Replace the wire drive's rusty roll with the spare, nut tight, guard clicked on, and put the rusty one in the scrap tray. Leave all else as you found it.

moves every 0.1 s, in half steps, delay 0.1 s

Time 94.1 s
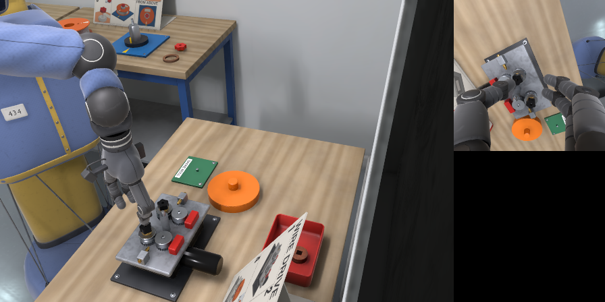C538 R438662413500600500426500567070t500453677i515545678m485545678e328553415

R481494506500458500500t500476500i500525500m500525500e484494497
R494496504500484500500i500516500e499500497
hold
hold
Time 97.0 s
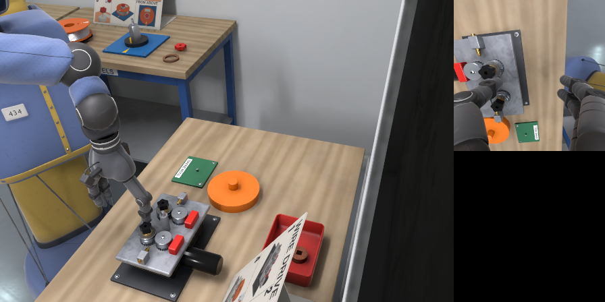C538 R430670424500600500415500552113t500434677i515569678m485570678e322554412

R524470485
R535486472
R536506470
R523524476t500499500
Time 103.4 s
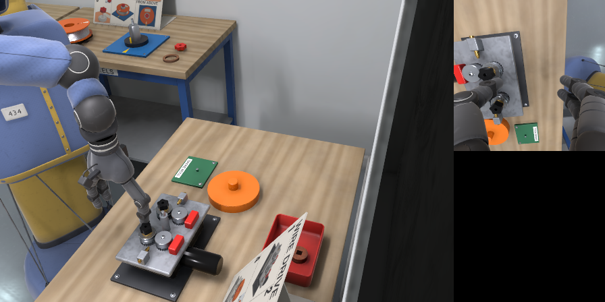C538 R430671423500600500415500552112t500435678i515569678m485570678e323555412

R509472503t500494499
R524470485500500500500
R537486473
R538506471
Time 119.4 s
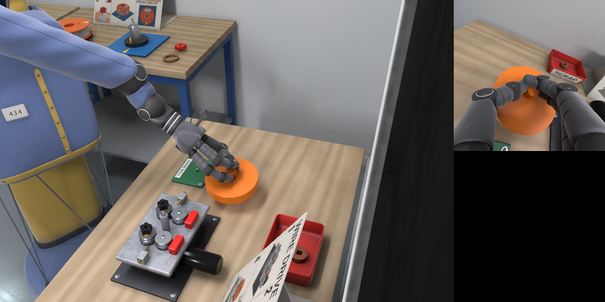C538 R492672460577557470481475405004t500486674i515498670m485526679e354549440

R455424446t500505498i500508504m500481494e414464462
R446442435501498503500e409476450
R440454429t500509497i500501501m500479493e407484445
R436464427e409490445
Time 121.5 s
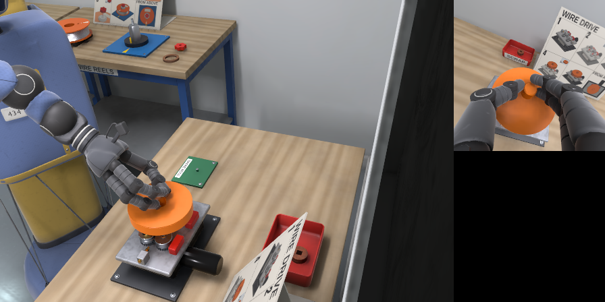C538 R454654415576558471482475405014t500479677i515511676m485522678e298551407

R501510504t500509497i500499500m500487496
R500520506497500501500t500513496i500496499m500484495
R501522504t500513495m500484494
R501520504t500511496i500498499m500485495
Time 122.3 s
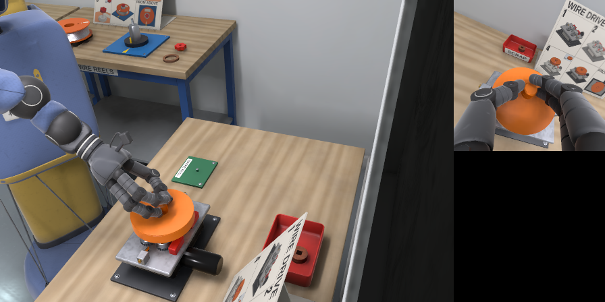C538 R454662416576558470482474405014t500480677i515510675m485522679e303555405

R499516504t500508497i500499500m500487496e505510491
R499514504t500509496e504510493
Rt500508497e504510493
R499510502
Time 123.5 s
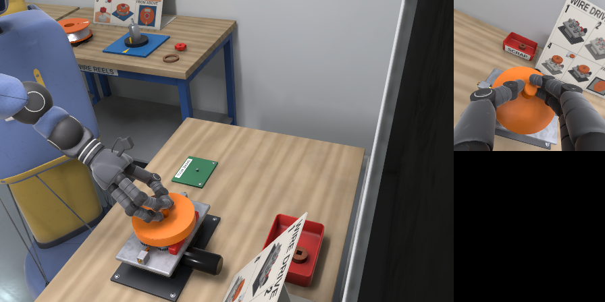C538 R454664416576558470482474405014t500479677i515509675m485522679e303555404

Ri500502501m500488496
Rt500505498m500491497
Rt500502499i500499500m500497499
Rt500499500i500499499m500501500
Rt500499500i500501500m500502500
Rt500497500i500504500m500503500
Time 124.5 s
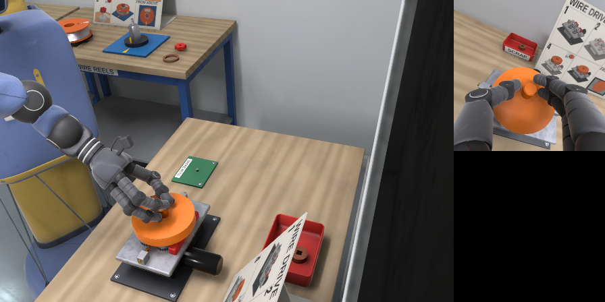C538 R454663416576558470482474405041t500466677i515526677m485534679e303555405

Rt500482500i500524501m500517499
hold
Rt500492500i500507500
Rt500493500
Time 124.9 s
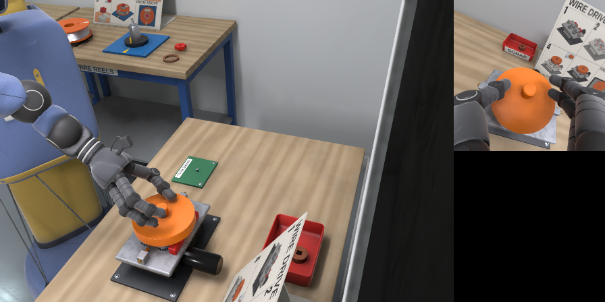C538 R454663416576557470482475405075t500452676i515549678m485550678e303555405

Rt500493500
Rt500493500
Rt500493500
R501500504t500493500
R501488504
R501470504t500494501e487488508
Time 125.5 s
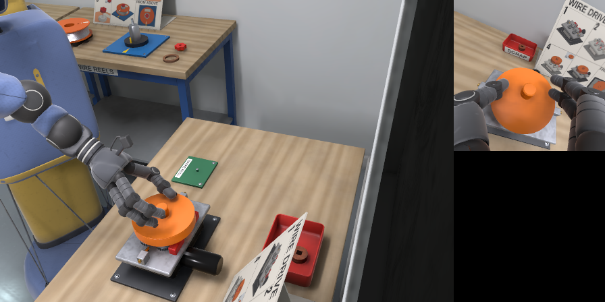C538 R454662416576558470482475405083t500445676i515550678m485551678e302555405

R494448506t500500501e474476514
R482432511t500504500e460470518
R467428516e447468518
R456432519t500503500e437470517
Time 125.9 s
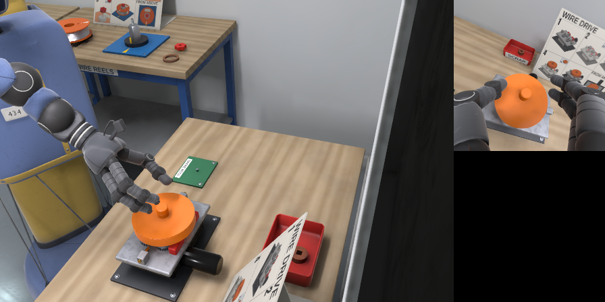C538 R450650417576558470482474405082t500446677i515550678m485551678e294548409

R445434524e430470518
R438438525t500501500e423472520
R440444526e426476519
R445450524e433482517
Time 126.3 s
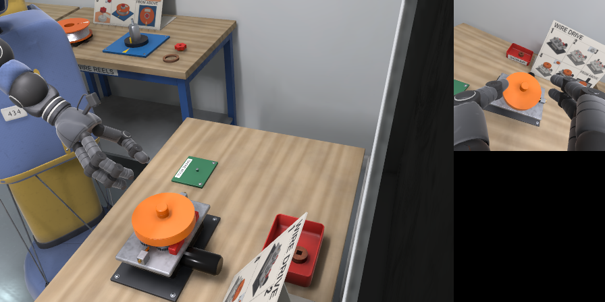C538 R437636422576557470482474405080t500448677i515550678m485551678e279541415

R460462518e449488512
R475476512e466496505
R489488507e483500500
Re492504497
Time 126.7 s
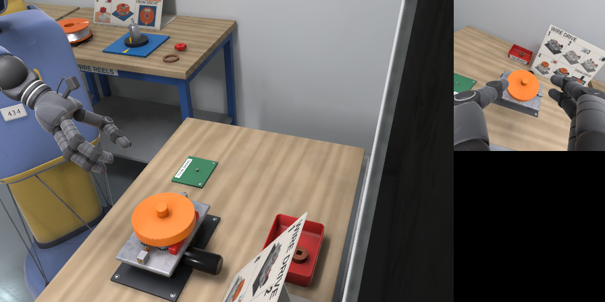C538 R430631425576557470482474405080t500448677i515550678m485551678e271539417

hold
hold
hold
hold
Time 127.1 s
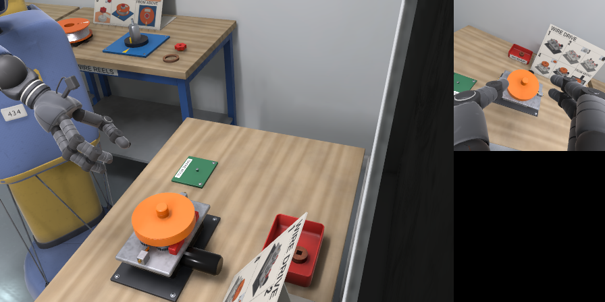C538 R430631425576558470482474405080t500448677i515550678m485551678e271539417

hold
hold
hold
hold
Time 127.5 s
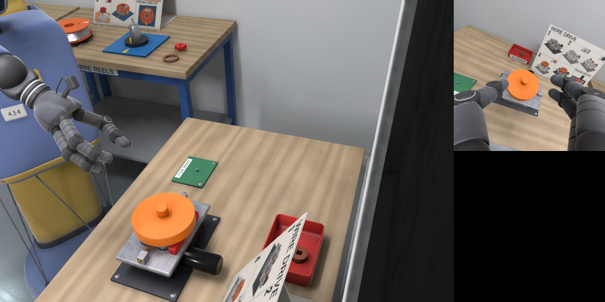C538 R430631425576558470482474405080t500448677i515550678m485551678e271539417

done
